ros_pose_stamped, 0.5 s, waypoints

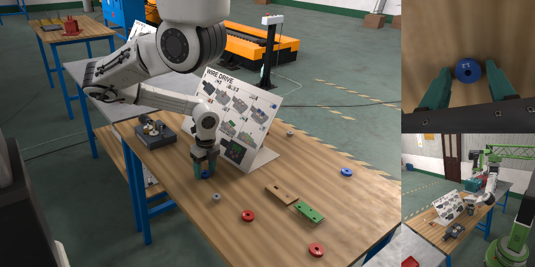R 488 179 18, -1 0 -100, 100 6 -1, 54. Base. Camera 15 -512 695, 47 71 -52, 84 -55 0
pose: {position: {x: 0.4877, y: 0.1789, z: 0.0184}, orientation: {x: -0.685, y: -0.728, z: 0.001, w: 0.004}}
gripper: {position: 0.0541}
base: {forward: 0.0000, left: 0.0000, turn_left: 0.000}

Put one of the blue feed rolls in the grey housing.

pose: {position: {x: 0.4876, y: 0.1795, z: 0.0152}, orientation: {x: -0.682, y: -0.731, z: 0.000, w: 0.004}}
gripper: {position: 0.0141}
